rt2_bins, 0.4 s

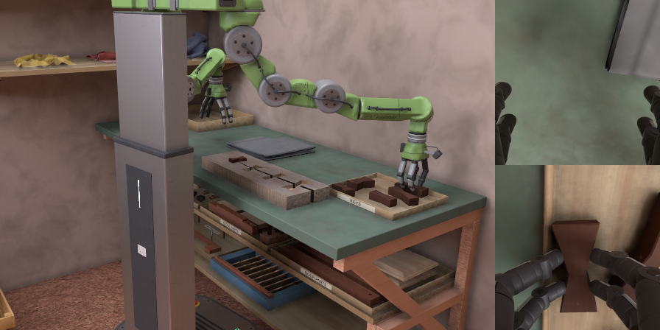R 516 -574 855, 0 0 -100, -100 5 0, 24, tips 18 -20 146, 18 19 146, -18 20 146, -18 -20 146. L 460 336 949, 0 0 -100, 0 -100 0, 126, tips 18 74 147, 18 -74 147, -18 -74 147, -18 74 147. Base. Camera -1056 -1336 1425, 69 67 -29, 70 -71 1

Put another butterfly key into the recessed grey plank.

0 130 131 150 128 128 125 237 128 128 128 128 128 128 128 128 128 128 128 128 128 128 128 128 128 128 0 128 128 128 128 128 128 128 128 128 128 128 128 128 128 128
